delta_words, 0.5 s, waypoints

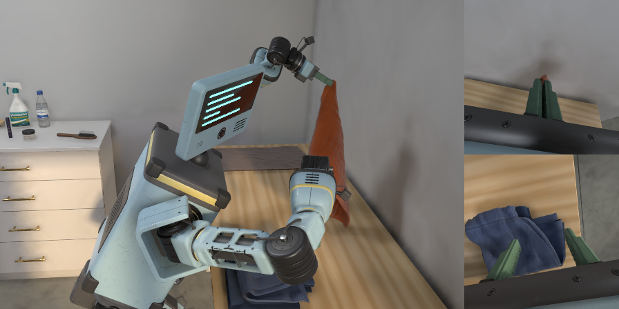R 239 710 1119, 5 100 -1, 10 -1 -100, 69. L 335 370 1552, 86 51 9, 11 0 -99, 3. Base. Camera 1772, 1 38 92, 100 -1 0

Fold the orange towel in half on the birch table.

R left 1 up 1 away 1 tipaway 0 open 1 L left 1 away 1 tipaway 0 close 1 B450573501
